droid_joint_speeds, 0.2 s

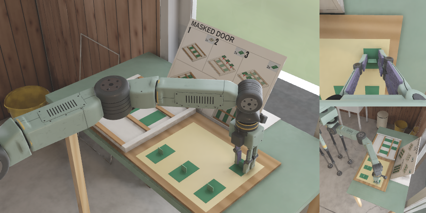R joints -9 96 92 48 87 90 -52, 906 -171 30, 8 1 -100, 23 -97 1, 28. Torso joints 617. Camera 273 -821 854, 39 72 -58, 88 -48 -1

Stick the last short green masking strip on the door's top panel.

[0.00, 0.00, 0.00, 0.00, 0.00, 0.00, 0.00, 1.00, 0.000]
